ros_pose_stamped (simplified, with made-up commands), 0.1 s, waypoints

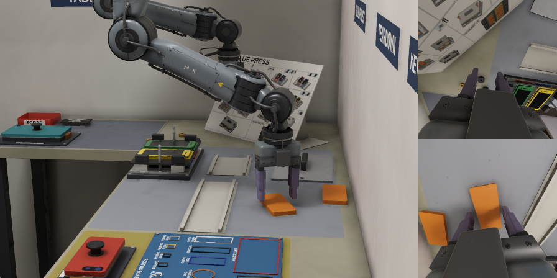R 352 -252 31, 0 0 -100, -95 -32 0, 66. L 193 283 143, 0 0 -100, -1 -100 0, 42. Base. Camera 380 -1779 556, -12 96 -25, 99 12 -1
right_pose: {position: {x: 0.3517, y: -0.2521, z: 0.0312}, orientation: {x: 0.814, y: -0.581, z: 0.000, w: 0.002}}
right_gripper: {position: 0.0661}
left_pose: {position: {x: 0.1926, y: 0.2831, z: 0.1428}, orientation: {x: 1.000, y: -0.005, z: -0.001, w: 0.002}}
left_gripper: {position: 0.0415}
base: {forward: 0.0000, left: 0.0000, turn_left: 0.000}

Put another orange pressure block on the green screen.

right_pose: {position: {x: 0.3526, y: -0.2526, z: 0.0172}, orientation: {x: 0.814, y: -0.581, z: 0.000, w: 0.002}}
left_pose: {position: {x: 0.1930, y: 0.2835, z: 0.1431}, orientation: {x: 1.000, y: -0.006, z: 0.001, w: 0.008}}
base: {forward: 0.0001, left: -0.0001, turn_left: 0.000}
